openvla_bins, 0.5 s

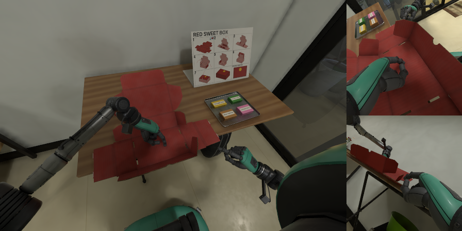R 225 178 619, -78 -9 62, -35 -75 -56, 0, tips 33 78 95, 29 110 121, 5 40 64, -10 38 59, -22 38 55. L -98 123 574, -11 83 54, -93 11 -35, 0, tips 33 -78 94, 29 -110 121, 5 -40 64, -10 -37 59, -22 -37 54. Base. Head -20 41. Camera 1245, 6 -63 -77

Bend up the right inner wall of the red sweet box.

123 141 158 128 128 128 0 128 128 128 128 128 128 128 128 128 128 128 128 128 128 128 128 128 128 128 128 128 0 128 128 128 128 128 128 128 128 128 128 128 128 128 128 128 128 128 128 128 128
